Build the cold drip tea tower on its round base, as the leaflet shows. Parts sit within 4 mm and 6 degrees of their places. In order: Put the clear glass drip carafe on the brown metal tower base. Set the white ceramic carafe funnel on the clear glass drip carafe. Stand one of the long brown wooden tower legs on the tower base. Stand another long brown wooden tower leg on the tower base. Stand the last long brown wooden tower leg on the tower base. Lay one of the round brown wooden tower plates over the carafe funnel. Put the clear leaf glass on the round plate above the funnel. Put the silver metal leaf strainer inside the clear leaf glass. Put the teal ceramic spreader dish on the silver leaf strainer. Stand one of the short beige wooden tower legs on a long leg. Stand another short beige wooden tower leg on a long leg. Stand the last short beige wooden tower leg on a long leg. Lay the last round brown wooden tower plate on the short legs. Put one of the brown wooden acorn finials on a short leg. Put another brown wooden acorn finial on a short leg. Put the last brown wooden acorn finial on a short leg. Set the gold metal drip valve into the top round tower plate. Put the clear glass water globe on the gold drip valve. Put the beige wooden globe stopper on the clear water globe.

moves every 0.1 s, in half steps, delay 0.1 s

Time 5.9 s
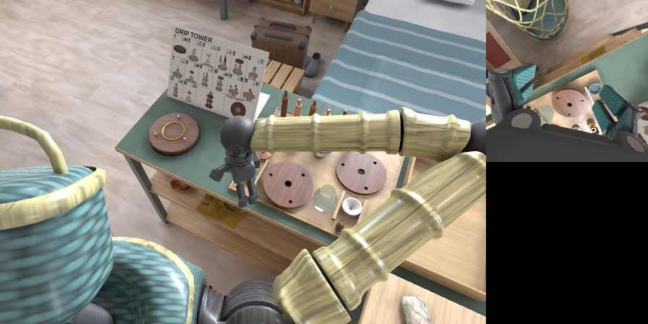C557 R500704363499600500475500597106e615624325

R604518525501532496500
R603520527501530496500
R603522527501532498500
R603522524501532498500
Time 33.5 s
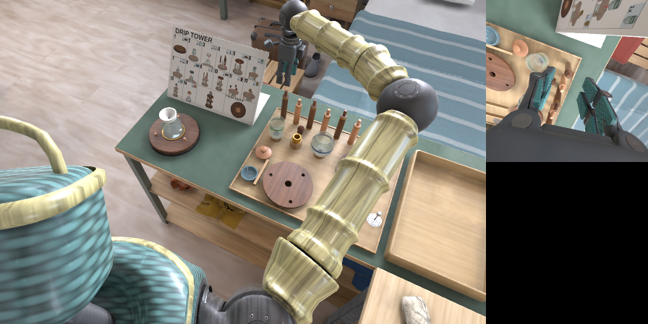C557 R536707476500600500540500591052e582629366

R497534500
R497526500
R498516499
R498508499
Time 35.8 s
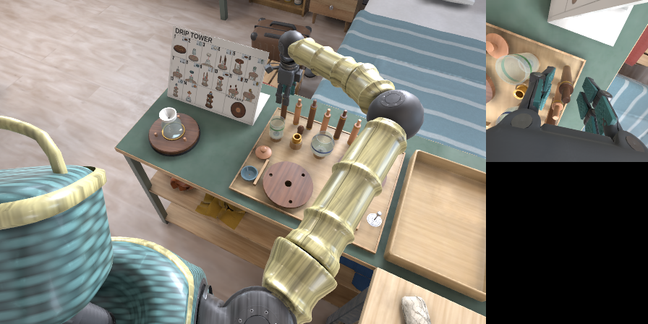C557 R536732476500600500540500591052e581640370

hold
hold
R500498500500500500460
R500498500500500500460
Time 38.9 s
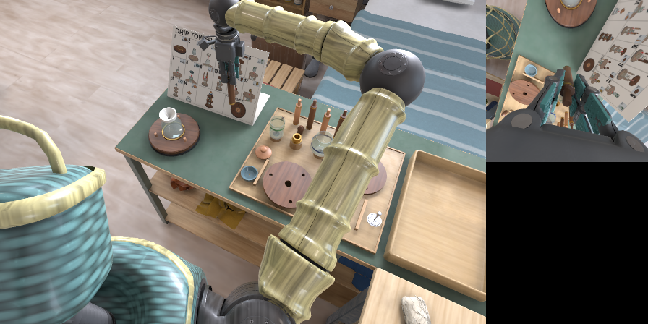C557 R482684454500600500524500597020e569613370

R396482481499490502500
R395484485499492502500
R396486490500492500500
R396490496500490500500
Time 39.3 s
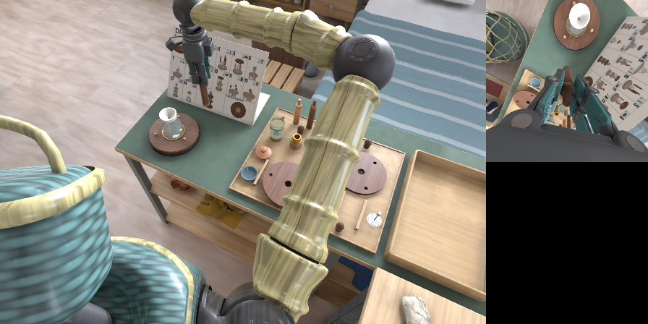C557 R457680450500600500517500599020e551608377

R393490499500490500500
R394492502500492500500
R394490502502492501500
R397490502502492501500
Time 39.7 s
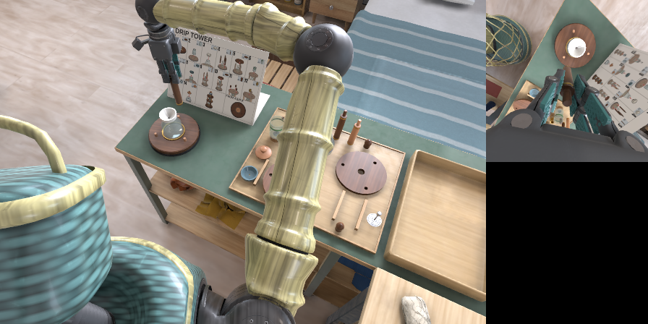C557 R433678450500600499510501599020e532607384

R402494501502492501500
R411514503502492501500
R422536502500494500500
R443564502500496500500
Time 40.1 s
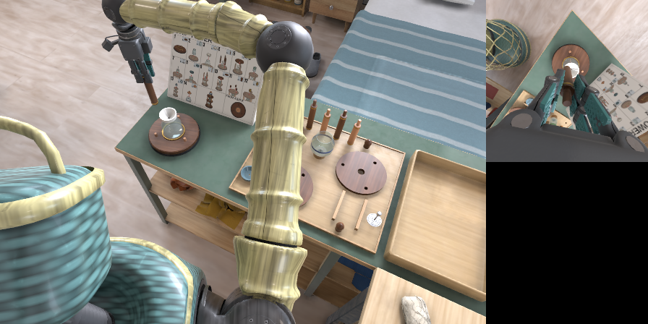C557 R413681450501600499505501600020e514610388

R462586502502496501500
R479596500
R492594501
R496586499
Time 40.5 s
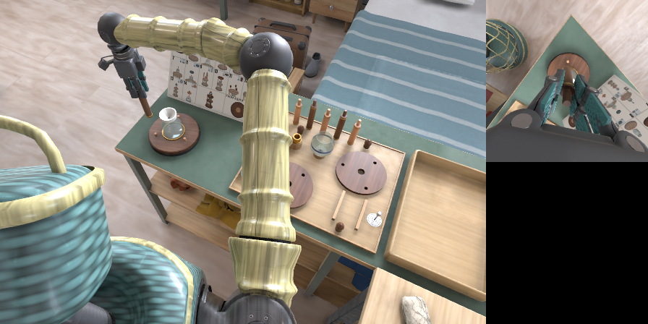C557 R407701451500600500503500600020e509620391

R498576499
R498562499
R498548499
R500536500
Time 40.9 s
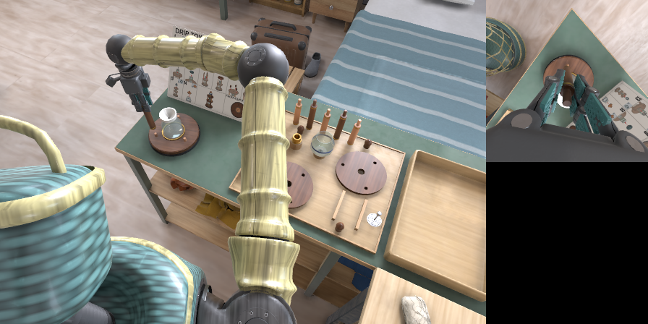C557 R407716451500600500503500600020e508627393

R500526500
R501516498
R501508498
hold
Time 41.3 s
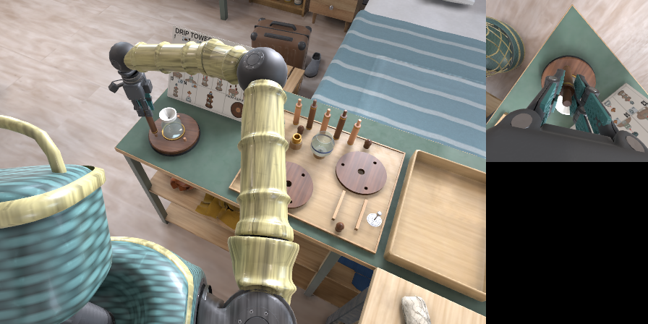C557 R407720450500600500503500600020e508629394

R500500500
hold
hold
R500498500
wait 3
R501498498
hold
hold
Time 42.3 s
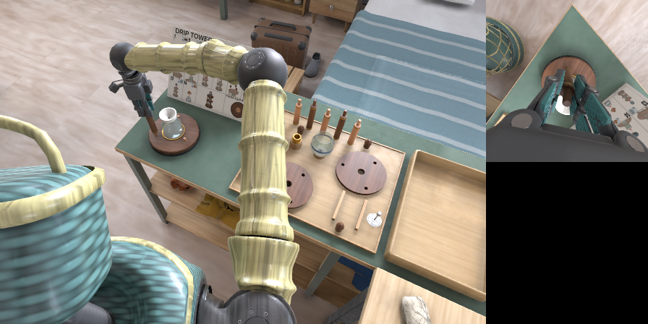C557 R407720450500600500503500600020e508629394

R500500500
R499502502
R497506500
R497510500
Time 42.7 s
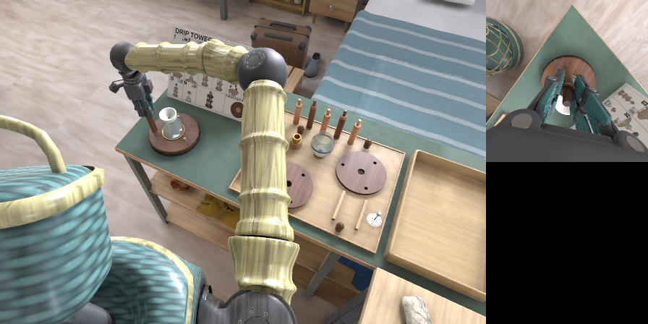C557 R407720451500600500503500600020e508630394

R497518500
R499522502
R500524500
R500520500
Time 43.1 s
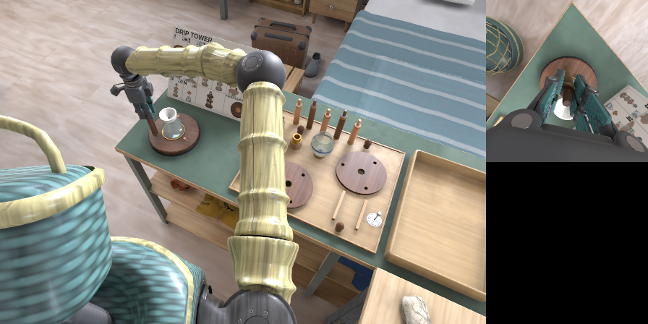C557 R407725451500600500503500600020e507632395

R498512499
R500504500
R500502500
hold
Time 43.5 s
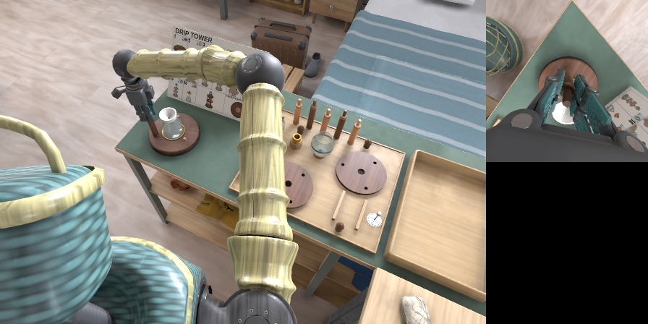C557 R407727451500600500503500600020e507633395

hold
hold
hold
R498502499
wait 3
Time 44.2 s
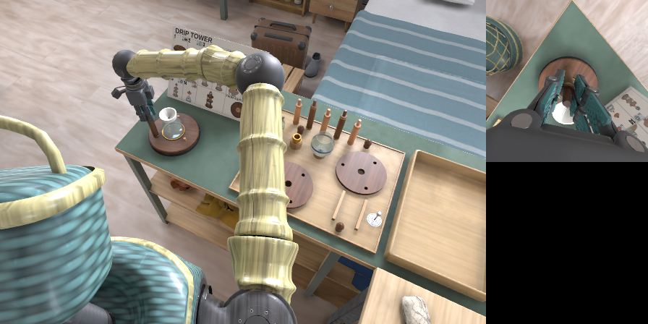C557 R407727451501600500503500600020e507633395

R500502500500500500515
hold
hold
hold
R500496500
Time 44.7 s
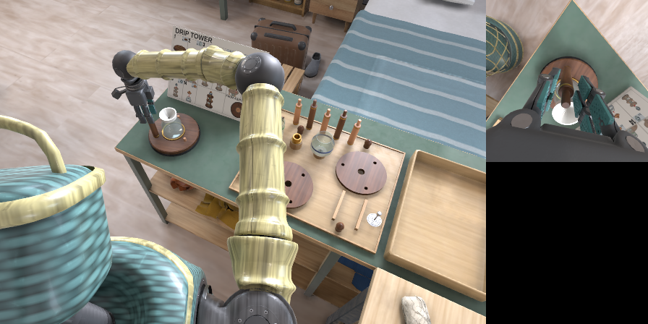C557 R407727451501600500503500600036e507633395

R500492500
R500482500
R500470497
R500458497
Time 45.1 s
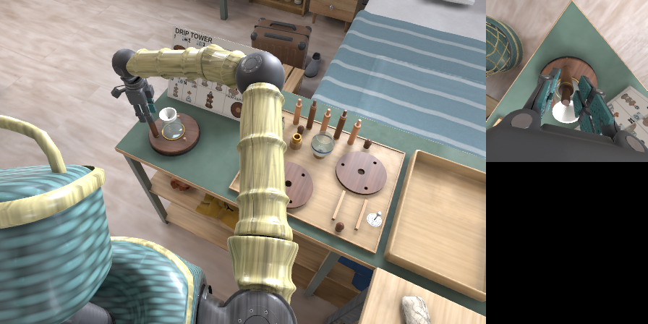C557 R407724451501600500503500600036e507631394

R500444500
R509438502
R527438502
R553450503499502502500
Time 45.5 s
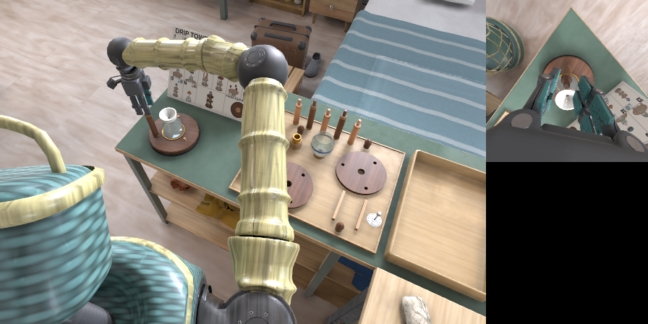C557 R408712451500600500503500600035e511625393

R579462506499504502500
R596474507500504500503
R601480507498504499500
R603486508498506499504
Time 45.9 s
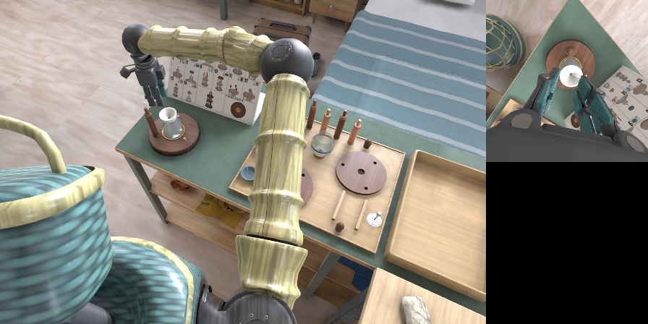C557 R423705452500600500505500600036e523621390

R607490509500506500500
R610492509500506500500
R610492509498506499500
R606494508498504499503
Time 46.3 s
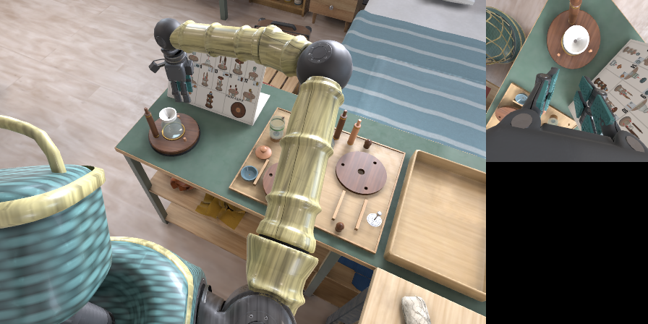C557 R450702454500600500510500600040e547619383

R606496508498504499500
R609496508498506499500
R609494508500506500500
R606494508500506500500
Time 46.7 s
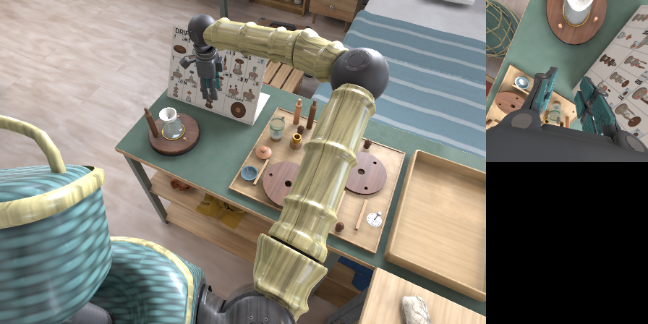C557 R474702456500600500514500599043e563619376

R606494508
R607494509500504497504
R607496509501506498500e559514464
R607496509500506500505
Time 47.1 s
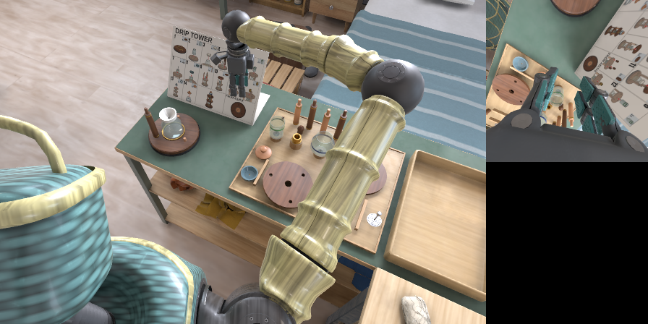C557 R498700458500600500517500599043e577621367

R606496508498506499500
R606494508498506499506
R606494508500506500500
R606496508
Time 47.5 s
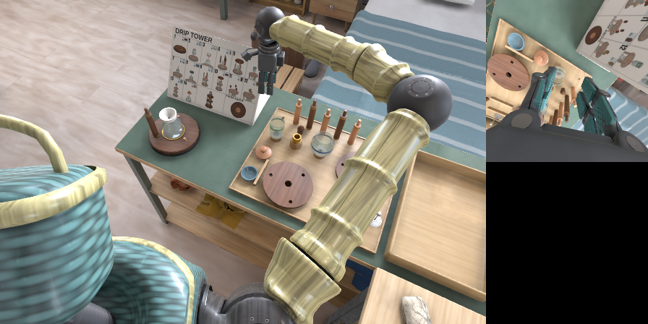C557 R523699460500600500522500598049e588623359

R606500508501504498500
R606504508501506498500
R603508508498506499500
R593514508498506499503
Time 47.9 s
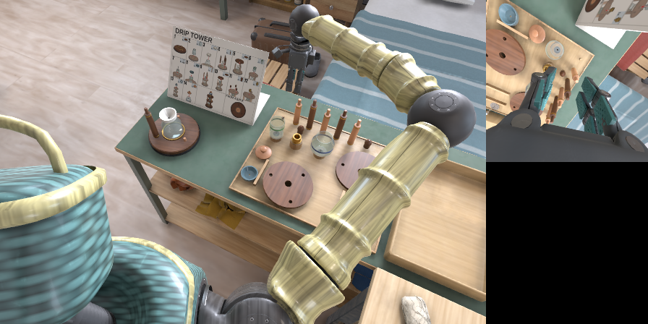C557 R544700462499600500525500597049e594625354

R580526507
R556536505501502498500
R524544502
R504542501
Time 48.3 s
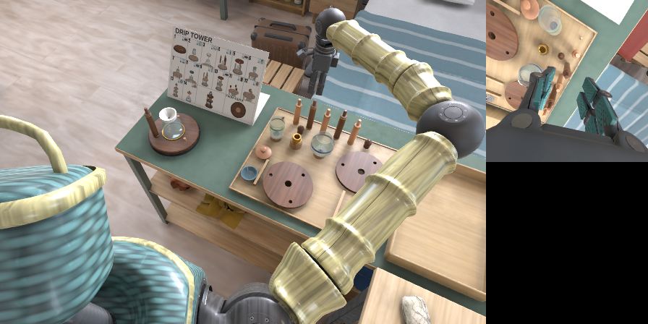C557 R562707463500600500528501596052e599630351

R497532500
R498522499
R498512499
R498504499
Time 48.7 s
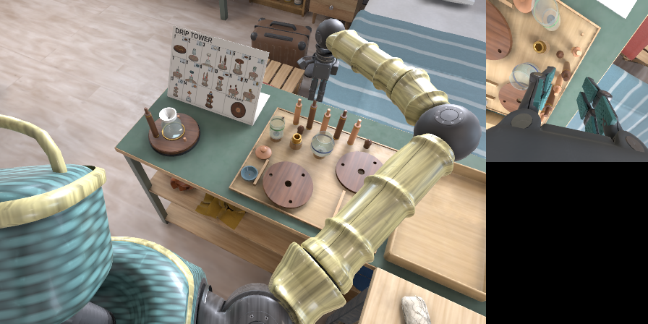C557 R562714463500600500528500596052e599632351

R497500500
hold
hold
hold
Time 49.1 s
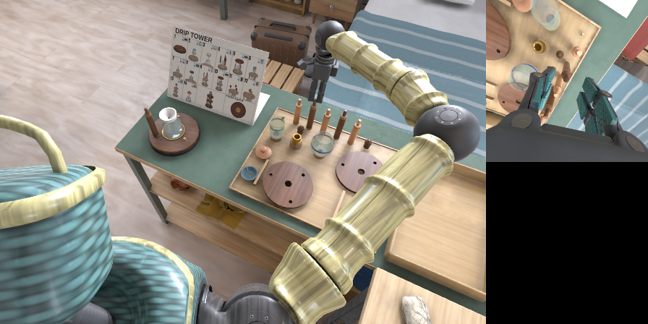C557 R562714463500600500528500596052e599632352

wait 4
R498504499
R498514499
R500534497
R500552497
R498558499
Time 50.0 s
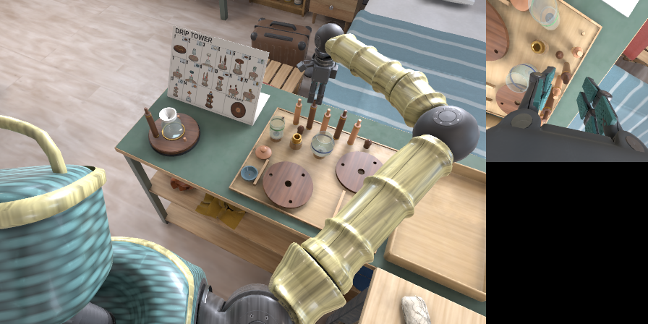C557 R562719463500600500528500596052e599635352

R498550499
R498538499
R498530499
R498520499e503516500
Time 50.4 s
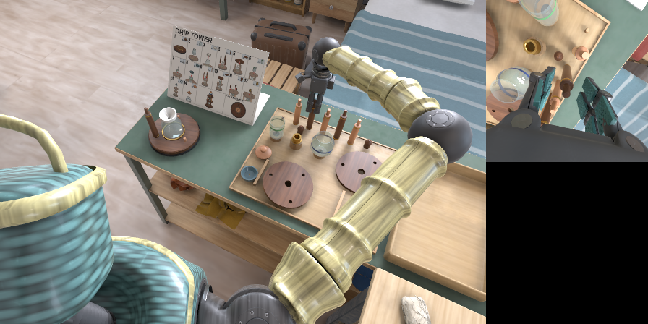C557 R562730463500600500528500596052e598638354

R498512499
hold
hold
R497498500500500500460
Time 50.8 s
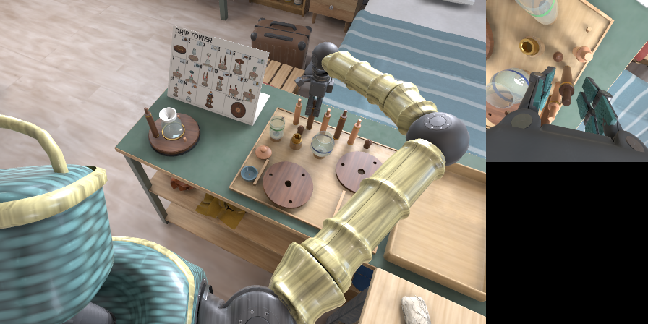C557 R562732463500600500528500596052e599640354

R497498500500500500460
R500498500500500500460
R500498500500500500467
hold
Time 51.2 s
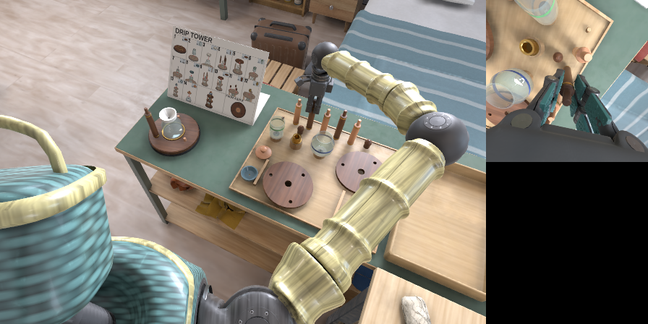C557 R562732463500600500528500596020e599640354

hold
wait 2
R498494499
R498488499
R498478499
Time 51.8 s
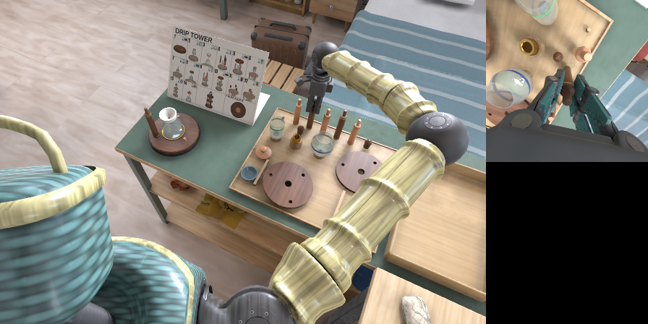C557 R562732463500600500528500596020e599639354

R498466499
R498444499
R497426500
R496410499
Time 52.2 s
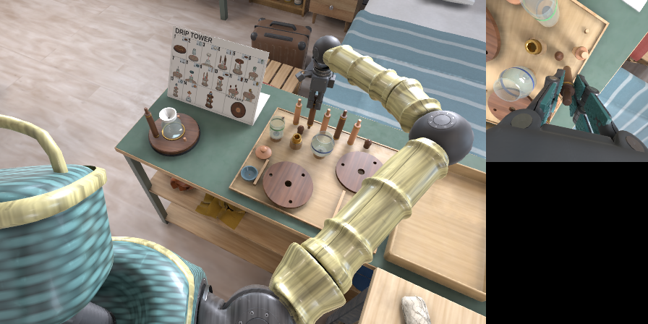C557 R562724463500600500528500596020e599637352

R493402499
R487394500
R483394501
R475400502
